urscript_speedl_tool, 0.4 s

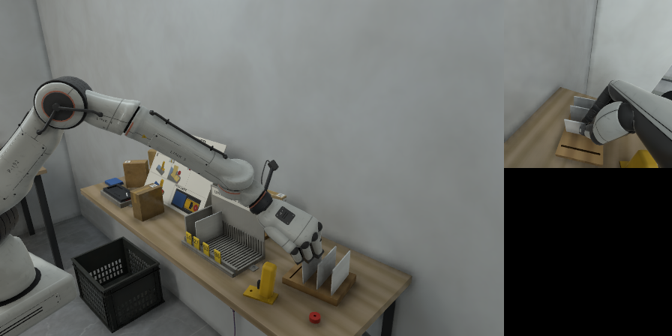R 147 550 834, 35 88 32, 71 -3 -70, 0, tips 21 52 177, 24 71 178, 9 62 98, -14 57 88, -30 57 79. Base. Camera 643, -1 35 94, 100 3 0

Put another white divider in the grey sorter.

speedl(in_tool([0.017, -0.051, -0.100, -0.01, 0.00, 0.03]), a=5)
rq_move(255)
set_thumb([-0.001, -0.002, 0.001])
set_index([0.000, 0.000, 0.000])
set_middle([0.000, 0.001, -0.011])
set_ring([-0.001, 0.003, -0.011])
set_little([-0.002, 0.003, -0.008])
set_base([0.000, 0.000, 0.000])
